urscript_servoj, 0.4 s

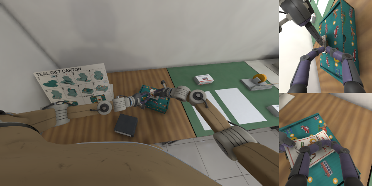R joints 36 7 -41 68 -39 -35 123, 513 -4 87, 45 54 -71, 77 -64 0, 0, tips 0 -5 145, 0 5 145. L joints 26 30 -69 99 4 -27 58, 440 40 109, 66 -60 -46, -53 7 -84, 0, tips 0 8 144, 0 -9 146. Torso joints 578. Base. Head 14 55. Camera 84 18 657, 56 14 -82, 24 -97 0
servoj([0.6270, 0.1176, -0.7088, 1.1876, -0.6721, -0.6068, 2.1418]) # right
rq_move(255) # right
set_thumb([0.000, -0.005, 0.145]) # right
set_index([0.000, 0.005, 0.145]) # right
servoj([0.4466, 0.5230, -1.1968, 1.7302, 0.0628, -0.4710, 1.0074]) # left
rq_move(255) # left
set_thumb([0.000, 0.008, 0.144]) # left
set_index([0.000, -0.009, 0.146]) # left
set_torso([0.578])
set_base([0.000, 0.000, 0.0000])
set_head([0.2447, 0.9595])

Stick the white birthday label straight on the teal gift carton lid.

servoj([0.6267, 0.1134, -0.7180, 1.1636, -0.6579, -0.6026, 2.1291]) # right
set_thumb([0.000, 0.013, 0.134]) # right
set_index([0.000, -0.024, 0.127]) # right
servoj([0.6062, 0.4910, -1.0785, 1.7137, -0.4755, -0.5965, 1.4678]) # left
rq_move(210) # left
set_thumb([0.000, 0.023, 0.146]) # left
set_index([0.000, -0.017, 0.147]) # left
set_base([0.000, 0.000, -0.0001])
